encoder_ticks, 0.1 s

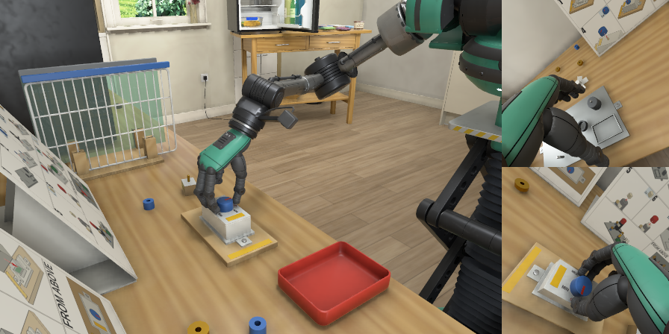R joints 29 50 -28 103 36 -66 32, 545 -291 69, -1 0 -100, 100 -2 -1, 32, tips 15 22 124, 24 70 126, 6 69 126, -10 40 67, -21 39 60. L joints 22 26 0 131 25 -106 18, 456 247 210, 0 0 -100, -100 0 0, 96, tips 15 12 123, 21 -106 124, 4 -106 125, -13 -107 122, -28 -104 102. Torso joints 254. Base. Camera 849 259 420, -51 -76 -41, -83 56 -2
2377,2619,1727,3216,2460,1301,2409,32,15,22,124,24,70,126,6,69,126,-10,40,67,-21,39,60,2295,2343,2044,3542,2332,847,2250,96,15,12,123,21,-106,124,4,-106,125,-13,-107,122,-28,-104,102,254,0,0,2048

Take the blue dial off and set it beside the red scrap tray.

2375,2622,1730,3216,2470,1308,2402,11,15,32,124,24,64,126,6,64,126,-10,40,67,-21,39,60,2295,2343,2044,3543,2332,847,2250,96,15,12,123,21,-106,124,4,-106,125,-13,-107,122,-28,-104,102,254,0,0,2048
